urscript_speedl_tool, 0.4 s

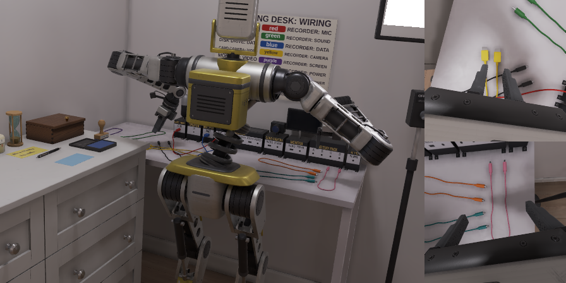R 506 463 1738, 10 88 46, 98 0 -21, 110. L -208 513 2017, -40 91 13, 31 0 95, 29. Base. Camera 1346, 2 26 96, 100 -8 0

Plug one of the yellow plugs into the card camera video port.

speedl(in_tool([0.000, 0.000, 0.000, 0.00, 0.00, 0.00]), a=5) # right
rq_move(0) # right
speedl(in_tool([0.048, -0.069, 0.068, 0.09, 0.00, -0.20]), a=5) # left
rq_move(188) # left
set_base([0.000, 0.000, 0.000])
